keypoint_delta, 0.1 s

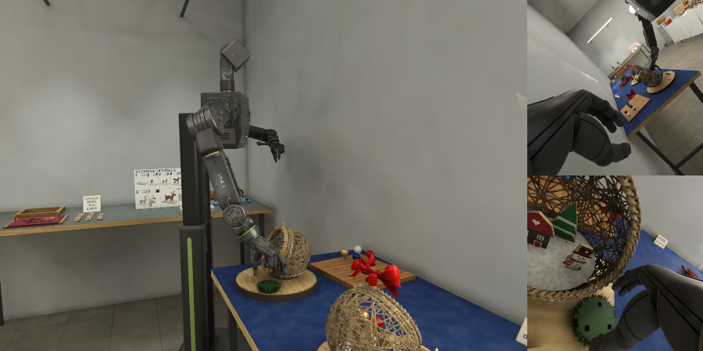R 9 399 1064, 0 100 0, 98 0 -22, 66, tips 13 0 104, 20 78 105, 5 79 105, -8 34 55, -18 33 50. L 67 107 1967, 10 91 -41, -23 42 88, 22, tips 12 -22 104, 20 -56 106, 5 -57 105, -8 -34 56, -18 -33 50. Base. Camera 473, 0 10 100, 100 2 0

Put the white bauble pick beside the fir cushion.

R500499500505500499496500501t500502500i500497500m500498499r500500500l500500500 L500500500499502504501498496t500500500i500499500m500500500r500500499l500500500 B500500500
